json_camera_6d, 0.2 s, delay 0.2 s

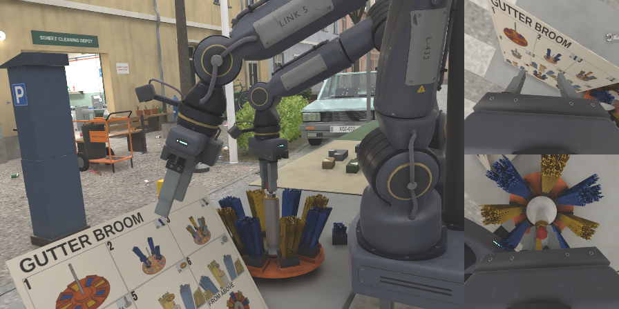R 93 77 979, 6 98 18, -48 -13 87, 21. L -94 70 605, -33 91 23, 16 -19 97, 66. Base. Camera 473, -6 -98 -18
{"right": {"position": [0.093, 0.077, 0.979], "rotation": [-0.875, 0.140, -0.463, -0.480, -0.128, 0.868], "gripper": 0.021}, "left": {"position": [-0.094, 0.070, 0.605], "rotation": [-0.928, -0.361, 0.087, 0.163, -0.186, 0.969], "gripper": 0.066}, "base": [0.000, 0.000, 0.000]}

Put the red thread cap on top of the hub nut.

{"right": {"position": [0.094, 0.080, 0.980], "rotation": [-0.875, 0.142, -0.463, -0.480, -0.128, 0.868], "gripper": 0.009}, "left": {"position": [-0.095, 0.071, 0.605], "rotation": [-0.929, -0.360, 0.088, 0.163, -0.185, 0.969], "gripper": 0.066}, "base": [0.000, 0.000, 0.000]}
